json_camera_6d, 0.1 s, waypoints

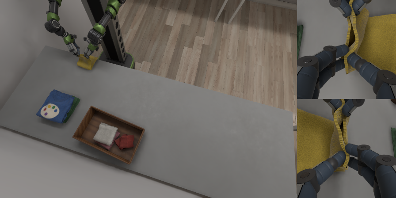R -582 -373 1136, 37 82 43, -23 53 -81, 0, tips 0 -8 147, 12 6 147, -12 7 148. L -498 -349 1128, -65 54 53, 22 -54 81, 0, tips 0 8 147, 12 -5 148, -12 -6 148. Base. Camera 1835, 1 -34 -94
{"right": {"position": [-0.582, -0.373, 1.136], "rotation": [0.901, -0.201, -0.384, -0.228, 0.533, -0.815], "gripper": 0.000, "thumb": [0.000, -0.008, 0.147], "index": [0.012, 0.006, 0.147], "middle": [-0.012, 0.007, 0.148]}, "left": {"position": [-0.498, -0.349, 1.128], "rotation": [-0.725, -0.650, -0.228, 0.223, -0.535, 0.815], "gripper": 0.000, "thumb": [0.000, 0.008, 0.147], "index": [0.012, -0.005, 0.148], "middle": [-0.012, -0.006, 0.148]}, "base": [0.000, 0.000, 0.000]}

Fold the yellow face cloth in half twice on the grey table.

{"right": {"position": [-0.586, -0.358, 1.130], "rotation": [0.894, -0.180, -0.410, -0.237, 0.586, -0.775], "gripper": 0.000, "thumb": [0.000, 0.008, 0.140], "index": [0.012, -0.005, 0.142], "middle": [-0.012, -0.006, 0.143]}, "left": {"position": [-0.503, -0.334, 1.121], "rotation": [-0.732, -0.630, -0.259, 0.232, -0.588, 0.775], "gripper": 0.001, "thumb": [0.000, -0.008, 0.139], "index": [0.012, 0.006, 0.142], "middle": [-0.012, 0.006, 0.143]}, "base": [0.000, 0.000, 0.000]}
